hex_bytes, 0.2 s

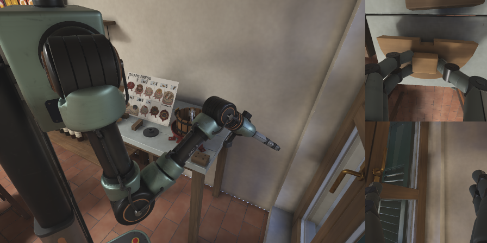R 266 405 553, 69 62 36, -52 8 85, 126, tips 0 -75 146, 12 74 147, -12 74 147. L -475 677 1148, -6 100 4, 85 7 -52, 30, tips 0 22 145, 12 -25 146, -12 -25 147. Base. Camera 730, 1 53 85, 100 -2 0

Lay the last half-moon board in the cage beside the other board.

8027FC7FD8008008000008008008008008008008008008007A28176EB7C57FD7E4E17800800800800800800800800800800800800
